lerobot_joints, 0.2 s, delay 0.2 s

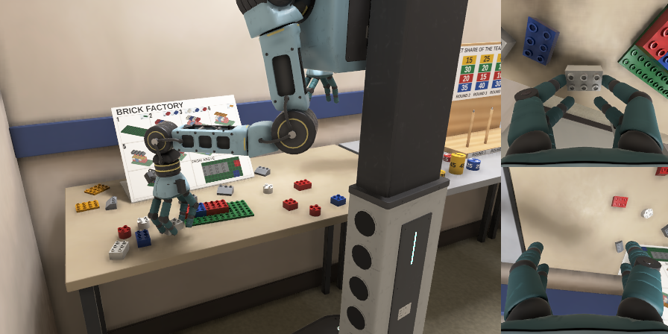R joints 42 54 -56 127 -115 100 153, 367 -186 256, 0 0 -100, 0 100 0, 112, tips 19 -66 131, 19 66 131, -19 66 131, -19 -66 131. L joints -16 -12 43 109 0 -94 63, 216 404 43, -9 -3 -100, 29 -96 0, 44, tips 19 29 131, 19 -31 131, -19 -23 130, -19 23 130. Torso joints 814. Base. Camera -605 715 510, 79 -51 -35, -55 -84 -2
{"right_j1.pos": 42.0, "right_j2.pos": 53.6, "right_j3.pos": -55.7, "right_j4.pos": 126.7, "right_j5.pos": -115.5, "right_j6.pos": 99.6, "right_j7.pos": 152.6, "right_grip.pos": 100, "right_thumb_x.pos": 18.6, "right_thumb_y.pos": -65.8, "right_thumb_z.pos": 131.2, "right_index_x.pos": 18.6, "right_index_y.pos": 65.7, "right_index_z.pos": 131.2, "right_middle_x.pos": -18.6, "right_middle_y.pos": 65.7, "right_middle_z.pos": 131.2, "right_ring_x.pos": -18.6, "right_ring_y.pos": -65.7, "right_ring_z.pos": 131.2, "left_j1.pos": -15.8, "left_j2.pos": -11.9, "left_j3.pos": 42.8, "left_j4.pos": 108.9, "left_j5.pos": 0.1, "left_j6.pos": -93.9, "left_j7.pos": 62.9, "left_grip.pos": 39, "left_thumb_x.pos": 18.5, "left_thumb_y.pos": 29.0, "left_thumb_z.pos": 130.7, "left_index_x.pos": 18.6, "left_index_y.pos": -30.7, "left_index_z.pos": 131.3, "left_middle_x.pos": -18.6, "left_middle_y.pos": -23.3, "left_middle_z.pos": 130.1, "left_ring_x.pos": -18.6, "left_ring_y.pos": 22.7, "left_ring_z.pos": 130.2, "t1.pos": 814.0, "forward.pos": 0.0, "left.pos": 0.0, "turn_left.pos": 0.0}

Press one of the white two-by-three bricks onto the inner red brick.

{"right_j1.pos": 42.0, "right_j2.pos": 53.6, "right_j3.pos": -55.7, "right_j4.pos": 126.7, "right_j5.pos": -115.5, "right_j6.pos": 99.6, "right_j7.pos": 152.6, "right_grip.pos": 100, "right_thumb_x.pos": 18.6, "right_thumb_y.pos": -65.8, "right_thumb_z.pos": 131.2, "right_index_x.pos": 18.6, "right_index_y.pos": 65.7, "right_index_z.pos": 131.2, "right_middle_x.pos": -18.6, "right_middle_y.pos": 65.7, "right_middle_z.pos": 131.2, "right_ring_x.pos": -18.6, "right_ring_y.pos": -65.7, "right_ring_z.pos": 131.2, "left_j1.pos": -15.8, "left_j2.pos": -11.9, "left_j3.pos": 42.8, "left_j4.pos": 110.6, "left_j5.pos": 0.0, "left_j6.pos": -95.7, "left_j7.pos": 62.9, "left_grip.pos": 26, "left_thumb_x.pos": 18.5, "left_thumb_y.pos": 23.9, "left_thumb_z.pos": 129.8, "left_index_x.pos": 18.6, "left_index_y.pos": -22.9, "left_index_z.pos": 130.2, "left_middle_x.pos": -18.6, "left_middle_y.pos": -22.9, "left_middle_z.pos": 130.0, "left_ring_x.pos": -18.6, "left_ring_y.pos": 22.6, "left_ring_z.pos": 130.2, "t1.pos": 814.0, "forward.pos": 0.0, "left.pos": 0.2, "turn_left.pos": 0.0}
